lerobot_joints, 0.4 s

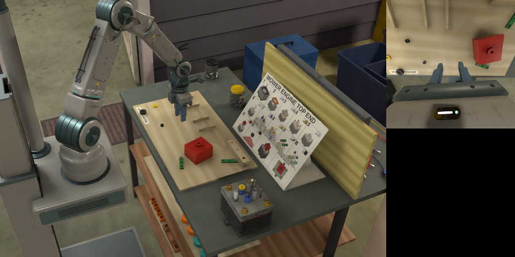R joints -38 32 -17 116 15 35 5, 470 187 844, 0 -1 -100, 12 -99 1, 38. Torso joints 479. Base. Camera -26 -1170 1926, 29 73 -62, 93 -38 0
{"j1.pos": -38.1, "j2.pos": 31.6, "j3.pos": -16.6, "j4.pos": 115.6, "j5.pos": 14.7, "j6.pos": 35.1, "j7.pos": 4.7, "grip.pos": 34, "t1.pos": 479.3, "forward.pos": 0.0, "left.pos": 0.0, "turn_left.pos": 0.0}

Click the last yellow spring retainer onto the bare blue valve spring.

{"j1.pos": -48.6, "j2.pos": 38.6, "j3.pos": -14.4, "j4.pos": 105.5, "j5.pos": 14.3, "j6.pos": 37.9, "j7.pos": 13.1, "grip.pos": 34, "t1.pos": 478.4, "forward.pos": 0.0, "left.pos": 0.0, "turn_left.pos": 0.0}
